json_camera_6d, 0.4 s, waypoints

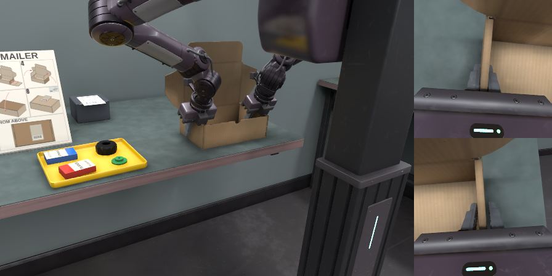R 154 -60 1288, -28 64 72, 86 -16 48, 20. L -56 -21 1168, -28 65 71, 86 -16 49, 10. Base. Camera 447, 4 -93 -37
{"right": {"position": [0.154, -0.060, 1.288], "rotation": [-0.423, -0.752, 0.505, 0.862, -0.162, 0.481], "gripper": 0.020}, "left": {"position": [-0.056, -0.021, 1.168], "rotation": [-0.427, -0.743, 0.515, 0.860, -0.157, 0.486], "gripper": 0.010}, "base": [0.000, 0.000, 0.000]}

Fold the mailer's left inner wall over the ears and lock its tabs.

{"right": {"position": [0.155, -0.062, 1.285], "rotation": [-0.428, -0.749, 0.506, 0.861, -0.167, 0.481], "gripper": 0.026}, "left": {"position": [-0.055, -0.023, 1.167], "rotation": [-0.431, -0.743, 0.512, 0.857, -0.159, 0.491], "gripper": 0.026}, "base": [0.000, 0.000, 0.000]}
